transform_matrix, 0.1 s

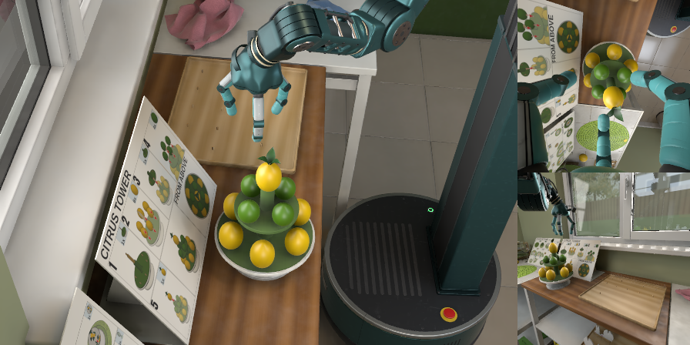R 496 308 335, -1 0 -100, -91 41 1, 79, tips 0 -48 152, 42 24 152, -41 24 152. Base. Camera 504 1354 1320, -1 -68 -74, -100 -2 4
matrix: -0.411 -0.912 -0.009 0.496 -0.912 0.411 0.004 0.308 0.000 0.010 -1.000 0.335; gripper: 0.079; thumb: 0.000 -0.048 0.152; index: 0.042 0.024 0.152; middle: -0.041 0.024 0.152
base: 0.000 0.000 0.000

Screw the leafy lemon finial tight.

matrix: -0.500 -0.866 -0.003 0.508 -0.866 0.500 0.001 0.271 0.000 0.003 -1.000 0.325; gripper: 0.087; thumb: 0.000 -0.052 0.153; index: 0.044 0.025 0.152; middle: -0.045 0.026 0.152
